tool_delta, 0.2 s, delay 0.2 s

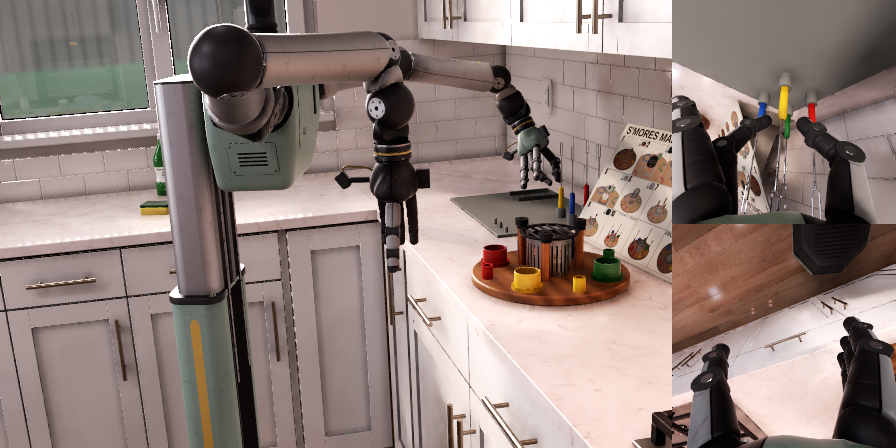R 75 380 1258, 0 100 0, 15 0 99, 126, tips 0 -75 145, 23 74 147, 0 74 147, -23 74 147. L 542 462 2080, 37 83 -42, 72 3 69, 28, tips 0 24 145, 23 -99 132, 0 -22 147, -23 -100 132. Base. Camera 573, -2 26 97, 100 7 0

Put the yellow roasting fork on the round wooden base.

R499500500500500500500t500500500i500500500m500500500r500500500 L497499503500500500501t500500500i500496496m500500500r500496497 B500500500
